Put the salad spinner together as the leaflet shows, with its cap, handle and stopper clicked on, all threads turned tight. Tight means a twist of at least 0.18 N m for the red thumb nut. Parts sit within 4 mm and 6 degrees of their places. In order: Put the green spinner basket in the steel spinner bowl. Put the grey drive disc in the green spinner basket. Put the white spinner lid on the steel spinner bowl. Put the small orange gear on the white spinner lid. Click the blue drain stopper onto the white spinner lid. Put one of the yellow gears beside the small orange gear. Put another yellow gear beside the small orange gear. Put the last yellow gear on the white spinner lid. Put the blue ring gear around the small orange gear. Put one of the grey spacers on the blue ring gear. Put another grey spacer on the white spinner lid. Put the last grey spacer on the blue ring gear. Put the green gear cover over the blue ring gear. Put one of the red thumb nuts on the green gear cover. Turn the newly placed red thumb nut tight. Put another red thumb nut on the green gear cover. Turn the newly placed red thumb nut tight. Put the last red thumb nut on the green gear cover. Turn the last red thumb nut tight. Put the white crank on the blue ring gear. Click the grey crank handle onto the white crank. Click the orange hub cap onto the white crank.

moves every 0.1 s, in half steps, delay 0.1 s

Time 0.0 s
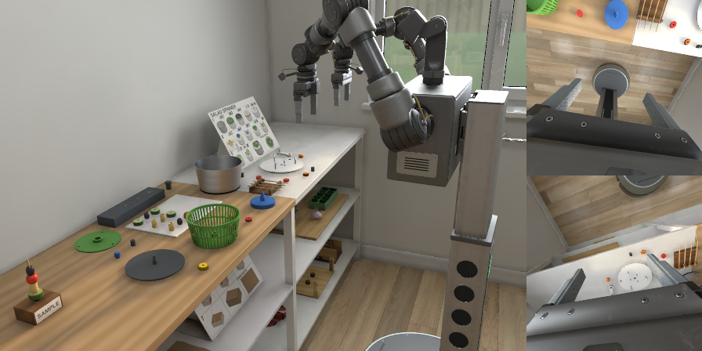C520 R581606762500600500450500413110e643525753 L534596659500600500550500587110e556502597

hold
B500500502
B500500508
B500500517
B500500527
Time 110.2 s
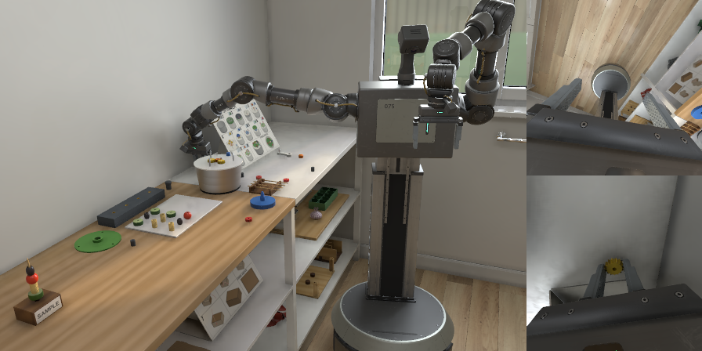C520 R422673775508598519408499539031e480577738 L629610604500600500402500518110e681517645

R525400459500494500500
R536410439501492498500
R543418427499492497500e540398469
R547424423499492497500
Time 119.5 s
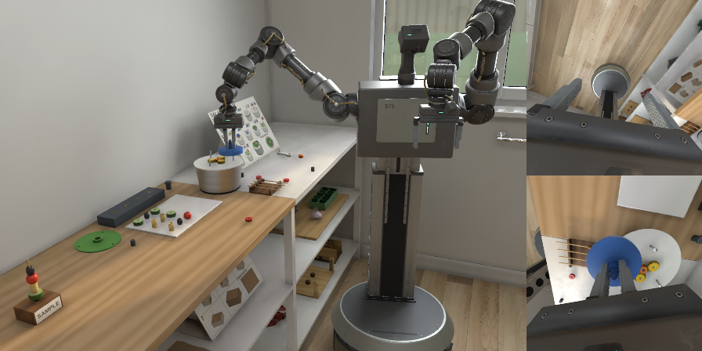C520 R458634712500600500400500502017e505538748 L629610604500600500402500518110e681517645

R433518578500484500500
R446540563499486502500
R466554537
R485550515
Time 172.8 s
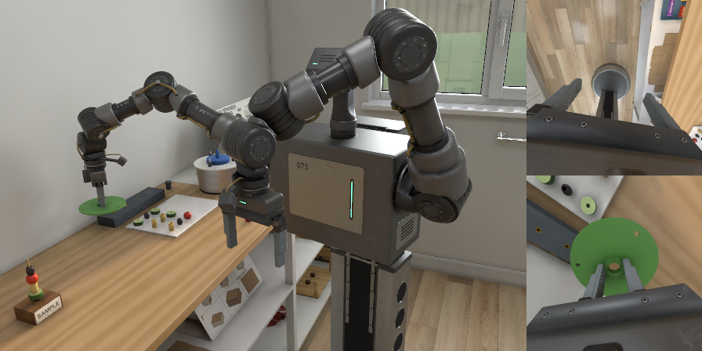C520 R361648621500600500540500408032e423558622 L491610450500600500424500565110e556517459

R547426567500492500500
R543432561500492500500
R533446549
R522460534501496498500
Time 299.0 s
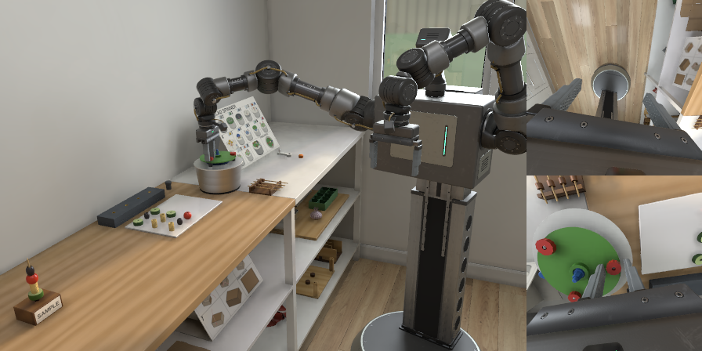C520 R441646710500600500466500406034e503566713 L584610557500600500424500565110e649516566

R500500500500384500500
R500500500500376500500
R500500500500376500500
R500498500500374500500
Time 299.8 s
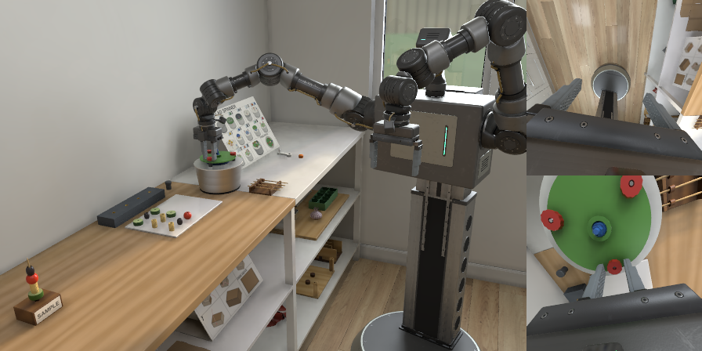C520 R440646710500600500595500469034e505558709 L584610557500600500424500565110e649516566

R502500501500376500500
R502498501500376500500
R501498498500376500500
R500500500500378500500
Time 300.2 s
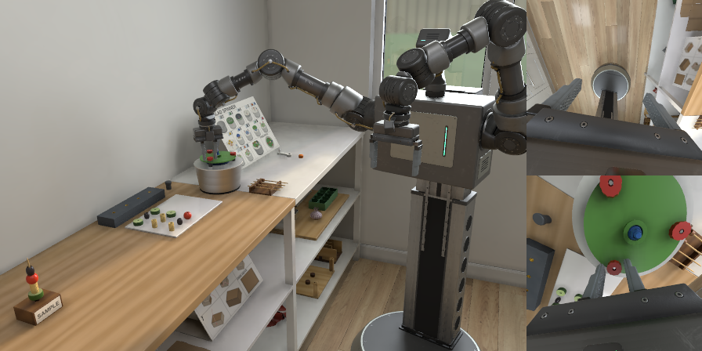C520 R441646710500600500587500550034e506554704 L584610557500600500424500565110e649517566

R500500500500376500500
R500500500498376499500
R501498498497376501500
R500498500499378502500
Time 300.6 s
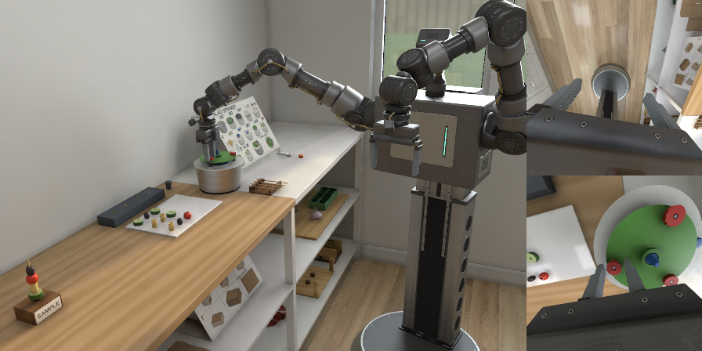C520 R440646710500600500521500598034e506552700 L584610557500600500424500565110e649517566

R502500501500378500500
R500500500500378500500
R500500500500376500500
R500498500500376500500
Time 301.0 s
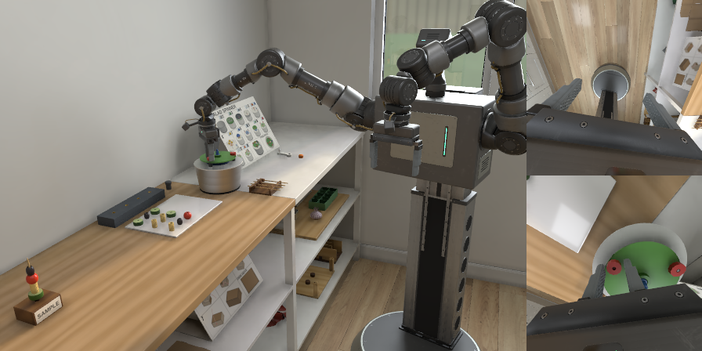C520 R440646710500600500442500582034e505551695 L584610557500600500424500565110e649517566

R502500501500376500500
R500498500498376499500
R500500500498376499500
R500500500498376499500
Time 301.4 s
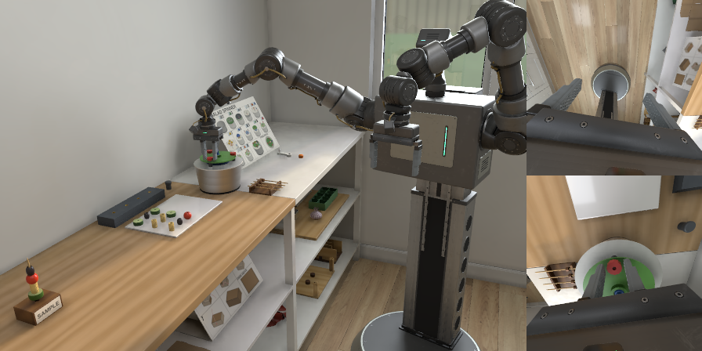C520 R440646710501600500401501512034e504553691 L584610557500600500424500565110e649517566

R500500500500376500500
R500500500500382500500
R501500498500422500500
hold
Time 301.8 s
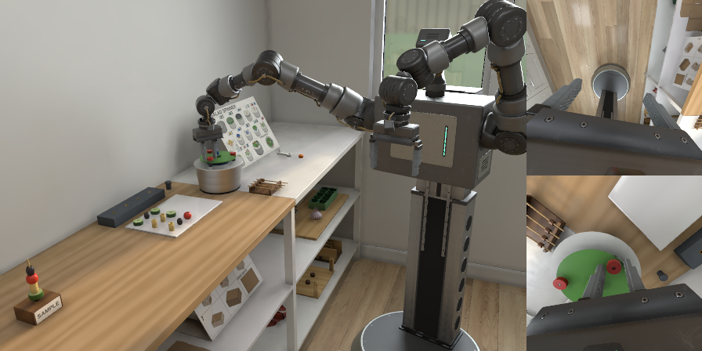C520 R440646710500600500422501437034e502556687 L584610557500600500424500565110e649517566

hold
hold
hold
R502498501500500500466
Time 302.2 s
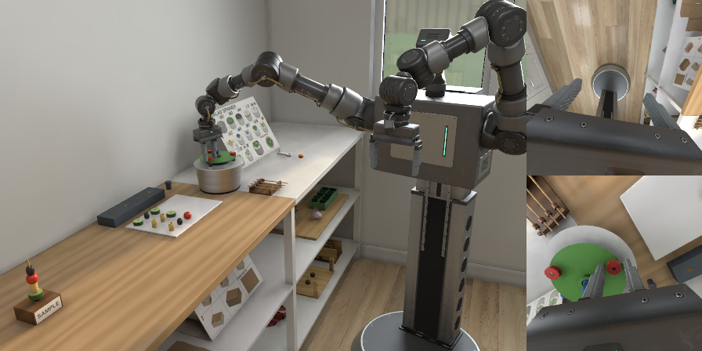C520 R440646710500600500426501432034e502556687 L584610557500600500424500565110e649517566

hold
hold
hold
R500500500500508500500
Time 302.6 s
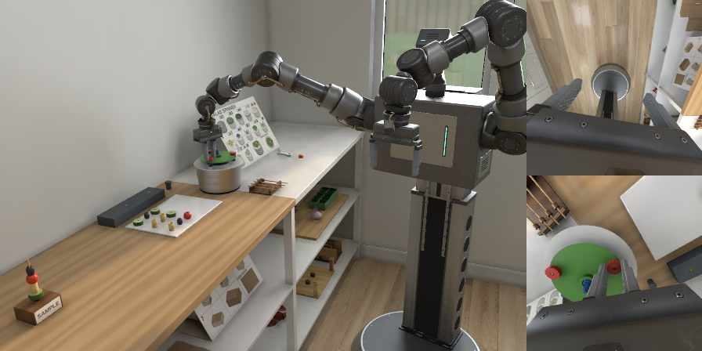C520 R441646710500600500427501432024e502556687 L584610557500600500424500565110e649517566

R500500500500546500500
R500500500500590500500
R500500500500616500500
R500500500500622500500
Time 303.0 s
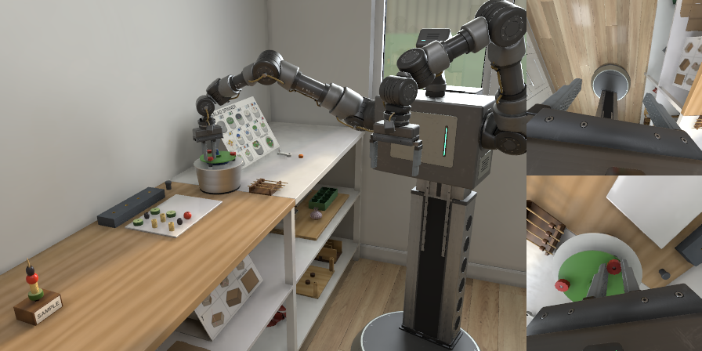C520 R440646710501600500403501474024e503554690 L584610557500600500424500565110e649517566

R501500498500624500500
R501500498500624500500
R501500498500624500500
R500500500500624500500
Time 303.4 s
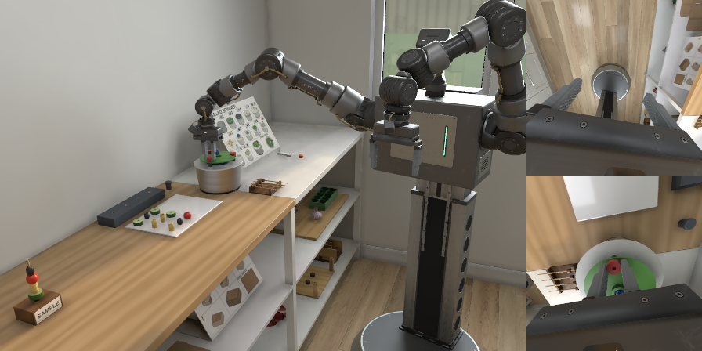C520 R440646710501600500416501555024e505552695 L584610557500600500424500565110e649517566

R500500500500622500500
R500500500500622500500
R500500500502624501500e503498517
R500500500502624501500
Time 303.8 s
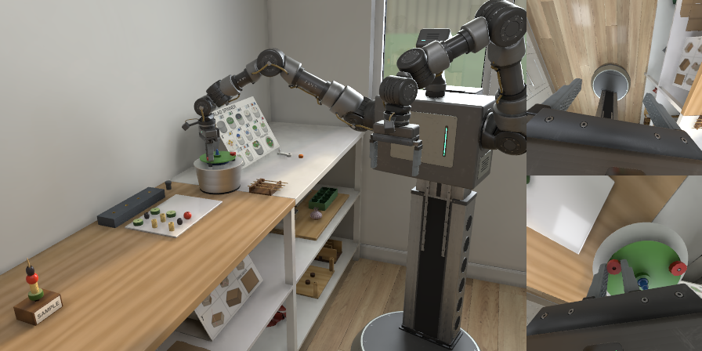C520 R440646710500600499484501599024e506551699 L584610557500600500424500565110e649517566

R500500500500624500500
R500500500500624500500
R500500500500624500500
R500500500501624498500
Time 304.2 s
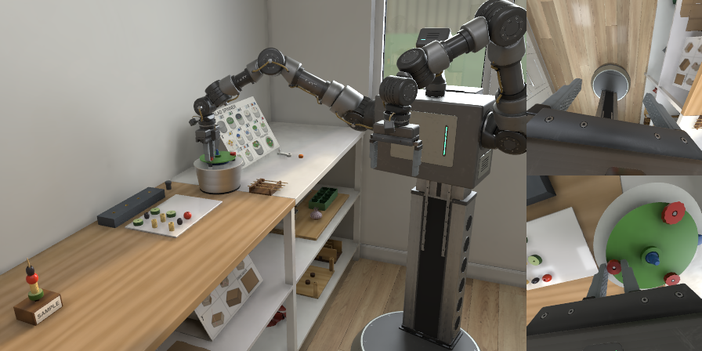C520 R440646710500600499562501578024e506553704 L584611557500600500424500565110e649516566

R501500498501624498500
R501500498500622500500
R501500498500624500500
R502500501501624498500
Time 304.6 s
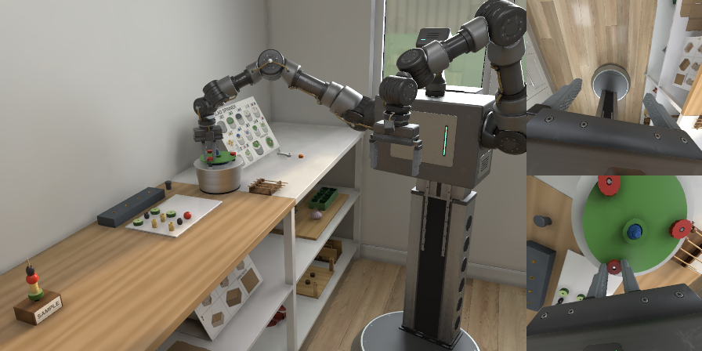C520 R440646710499600500600501507024e506556708 L584610557500600500424500565110e649516566

R502500501501624498500
R502500501500624500500
R501500498500624500500
R501500498500616500510
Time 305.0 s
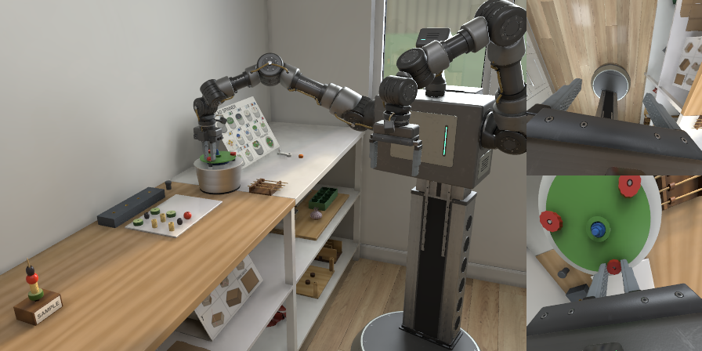C520 R440646710500600500572500430024e504561711 L584610557500600500424500565110e649516566

R502500501500576500509
R502500501500534500500
hold
R501498498500492500500
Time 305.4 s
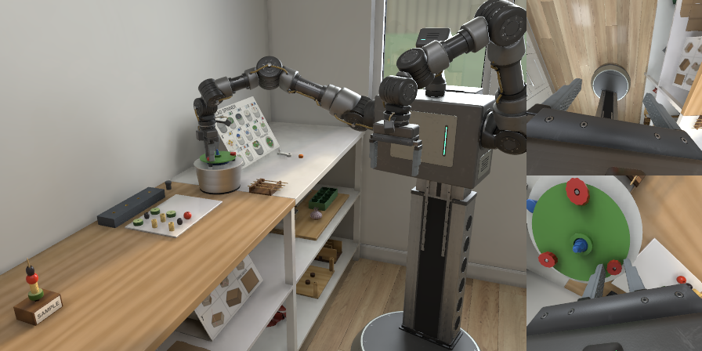C520 R441646710500600500544500410034e504563712 L584610557500600500424500565110e649516566

R500498500500456500500e504486491
R500500500500416500500
R501500498500390500500
R501498498498384499500
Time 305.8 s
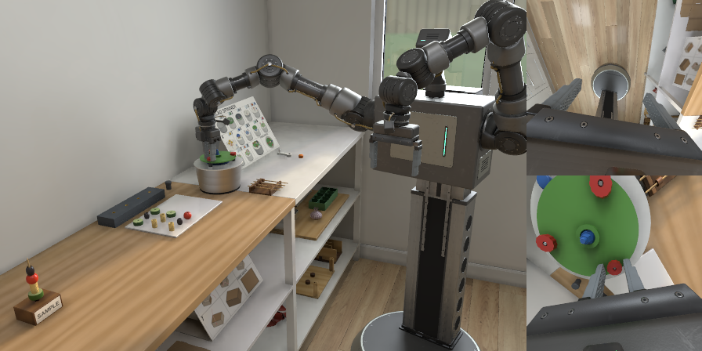C520 R440647710500600500579500439033e505560710 L584610557500600500424500565110e649517566

R500498500500386500500
R500500500500384500500
R500500500500384500500
R500498500500386500500
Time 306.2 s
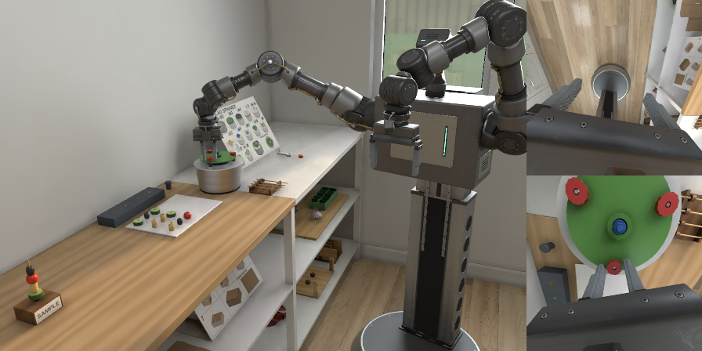C520 R440647710500600500599500512033e506556707 L584610557500600500424500565110e649517566

R500498500500384500500
R501498498498384499500
R502500501498384499500
R500500500499386502500
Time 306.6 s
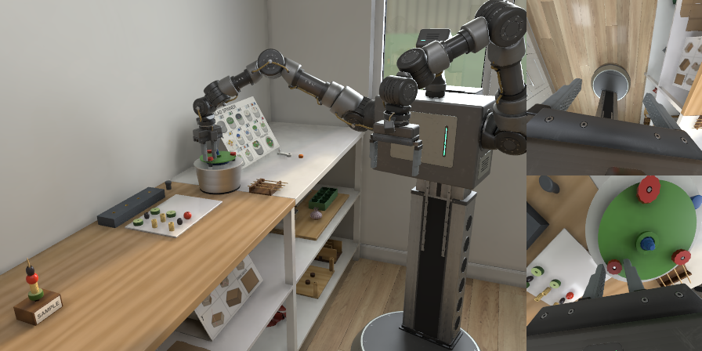C520 R440646710501600500563500578033e506553703 L584610557500600500424500565110e649517566

R500500500499384502500
R500500500500386500500
R500498500500386500500
R500500500500386500500
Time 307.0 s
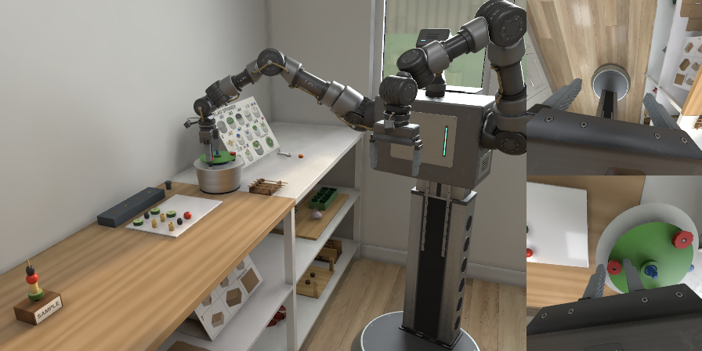C520 R440646710500600500490500599033e506552699 L584610557500600500424500565110e649517566

R501498498498384499500
R502500501498384499500
R500498500499386502500
R500500500499386502500e491504472
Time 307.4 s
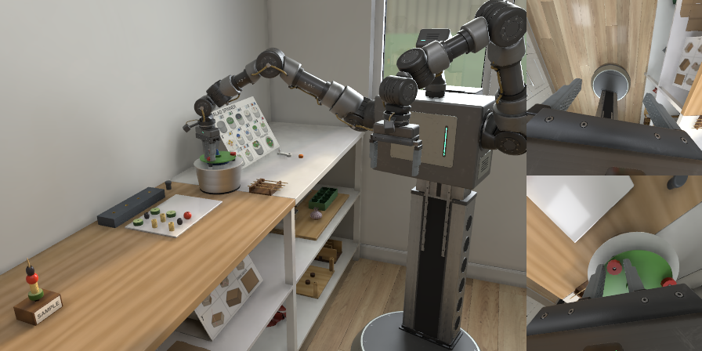C520 R440646710500600500423500564033e505551695 L584610557500600500424500565110e649517566

R501500498500384500500
R500500500500384500500
R500500500498384499500
R502500501498384499500
